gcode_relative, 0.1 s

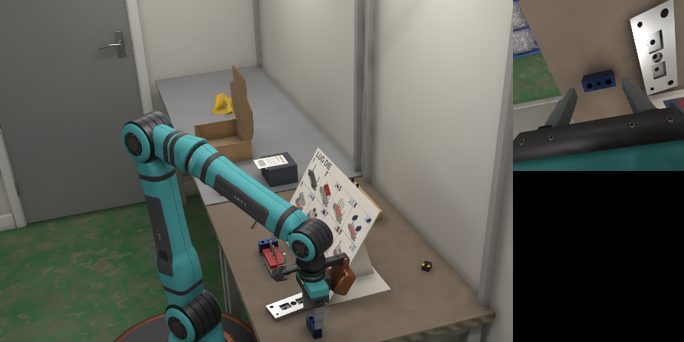R 419 -276 58, 0 0 -100, -29 96 0, 72. Base. Camera 360 -1512 1108, -4 89 -46, 100 1 -6

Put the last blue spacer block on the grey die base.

G91 G1 X0.2 Y0.2 Z-4.5
